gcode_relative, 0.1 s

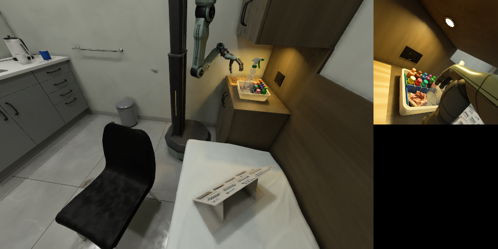R 412 106 992, 34 -25 -91, 73 -55 42, 90, tips 19 1 149, 27 110 150, 5 110 150, -16 111 145. Base. Camera 164 -1278 1375, -11 78 -62, 99 17 3

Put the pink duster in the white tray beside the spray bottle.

M2
